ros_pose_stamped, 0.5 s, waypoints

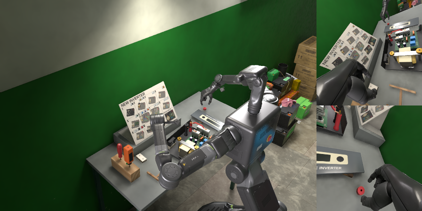R 561 -395 62, 0 0 -100, 57 82 0, 25, tips 15 19 124, 15 74 125, 6 44 74, -10 40 66, -21 39 60. L 366 301 273, 0 0 -100, -71 71 0, 19, tips 15 -23 124, 15 -71 125, 6 -43 74, -10 -40 66, -22 -39 59. Base. Camera -531 1197 1375, 58 -57 -57, -70 -71 -1
right_pose: {position: {x: 0.5606, y: -0.3946, z: 0.0618}, orientation: {x: -0.299, y: -0.954, z: 0.000, w: 0.001}}
right_gripper: {position: 0.0247}
right_thumb: {thumb_x: 0.0151, thumb_y: 0.0193, thumb_z: 0.1244}
right_index: {index_x: 0.0154, index_y: 0.0744, index_z: 0.1252}
right_middle: {middle_x: 0.0061, middle_y: 0.0436, middle_z: 0.0744}
right_ring: {ring_x: -0.0101, ring_y: 0.0403, ring_z: 0.0660}
right_little: {little_x: -0.0212, little_y: 0.0393, little_z: 0.0598}
left_pose: {position: {x: 0.3664, y: 0.3015, z: 0.2730}, orientation: {x: -0.383, y: 0.924, z: -0.002, w: 0.001}}
left_gripper: {position: 0.0189}
left_thumb: {thumb_x: 0.0154, thumb_y: -0.0232, thumb_z: 0.1242}
left_index: {index_x: 0.0149, index_y: -0.0709, index_z: 0.1254}
left_middle: {middle_x: 0.0060, middle_y: -0.0432, middle_z: 0.0737}
left_ring: {ring_x: -0.0097, ring_y: -0.0404, ring_z: 0.0657}
left_little: {little_x: -0.0216, little_y: -0.0388, little_z: 0.0591}
base: {forward: 0.0000, left: 0.0000, turn_left: 0.000}

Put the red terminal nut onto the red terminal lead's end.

right_pose: {position: {x: 0.5613, y: -0.3934, z: 0.0159}, orientation: {x: -0.299, y: -0.954, z: 0.001, w: 0.002}}
right_thumb: {thumb_x: 0.0152, thumb_y: 0.0192, thumb_z: 0.1244}
right_index: {index_x: 0.0154, index_y: 0.0744, index_z: 0.1251}
right_ring: {ring_x: -0.0102, ring_y: 0.0409, ring_z: 0.0654}
right_little: {little_x: -0.0209, little_y: 0.0394, little_z: 0.0599}
left_pose: {position: {x: 0.3666, y: 0.3014, z: 0.2729}, orientation: {x: -0.383, y: 0.924, z: -0.002, w: 0.001}}
left_gripper: {position: 0.0190}
left_thumb: {thumb_x: 0.0158, thumb_y: -0.0227, thumb_z: 0.1242}
left_index: {index_x: 0.0148, index_y: -0.0707, index_z: 0.1254}
left_middle: {middle_x: 0.0058, middle_y: -0.0437, middle_z: 0.0735}
left_ring: {ring_x: -0.0098, ring_y: -0.0404, ring_z: 0.0658}
left_little: {little_x: -0.0213, little_y: -0.0393, little_z: 0.0598}
base: {forward: 0.0001, left: 0.0001, turn_left: 0.000}
